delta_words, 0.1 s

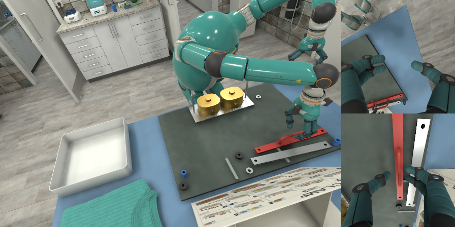R 360 602 442, -4 100 -1, 25 0 -97, 32, tips 0 -25 146, 12 24 147, -12 24 146. L 527 560 762, -1 100 0, 97 0 -23, 51, tips 0 35 133, 12 -33 132, -12 -33 132. Base. Camera 686, -13 70 71, 98 18 0

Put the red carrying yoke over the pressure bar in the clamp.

R down 3 away 1 tipaway 0 open 1t500500500i500500500m500500500 L right 0 close 6t500496502i500504499m500504499 B500500500
